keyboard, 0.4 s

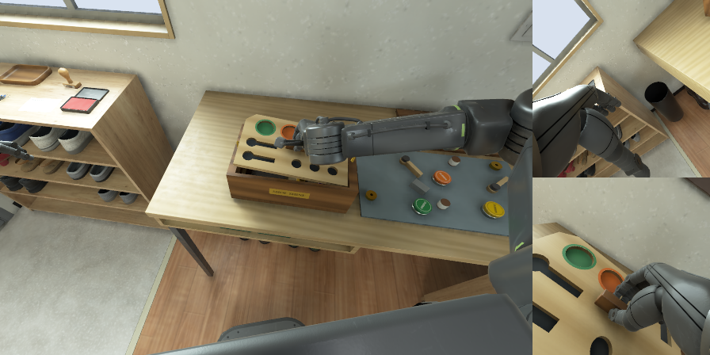R 82 458 432, -17 96 22, 17 -19 97, 9, tips 13 30 104, 20 51 105, 6 51 105, -9 36 47, -18 35 43. L -540 405 297, 0 100 0, -11 0 -99, 81, tips 13 10 103, 18 -89 104, 3 -90 105, -11 -90 102, -24 -88 86. Base. Head -9 54. Camera 1495, 0 81 58, 100 0 0

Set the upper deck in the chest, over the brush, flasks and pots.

R> d1 f9 s2 x9
